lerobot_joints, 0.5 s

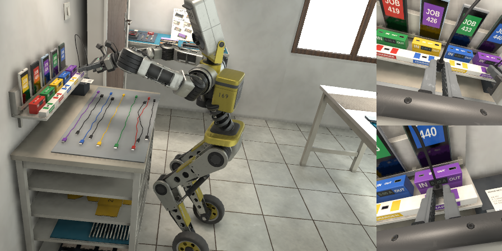R joints 92 2 -98 56 -141 37 67, 712 71 195, 86 31 -40, 34 -94 0, 15. L joints 122 42 -116 116 -137 81 100, 560 218 274, 86 30 -41, 33 -94 1, 11. Torso joints 296. Base. Camera -329 1518 792, 25 -86 -45, -93 -33 13
{"right_j1.pos": 91.9, "right_j2.pos": 1.9, "right_j3.pos": -98.4, "right_j4.pos": 56.1, "right_j5.pos": -141.5, "right_j6.pos": 37.4, "right_j7.pos": 66.8, "right_grip.pos": 13, "left_j1.pos": 121.9, "left_j2.pos": 42.1, "left_j3.pos": -115.6, "left_j4.pos": 116.2, "left_j5.pos": -137.1, "left_j6.pos": 80.9, "left_j7.pos": 100.3, "left_grip.pos": 10, "t1.pos": 296.1, "forward.pos": 0.0, "left.pos": 0.0, "turn_left.pos": 0.0}

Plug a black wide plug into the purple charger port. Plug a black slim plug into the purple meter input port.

{"right_j1.pos": 90.6, "right_j2.pos": 1.0, "right_j3.pos": -99.0, "right_j4.pos": 54.7, "right_j5.pos": -139.6, "right_j6.pos": 37.8, "right_j7.pos": 65.3, "right_grip.pos": 0, "left_j1.pos": 121.8, "left_j2.pos": 42.0, "left_j3.pos": -115.6, "left_j4.pos": 115.8, "left_j5.pos": -137.0, "left_j6.pos": 80.7, "left_j7.pos": 100.1, "left_grip.pos": 0, "t1.pos": 295.1, "forward.pos": -0.1, "left.pos": 0.0, "turn_left.pos": 0.0}
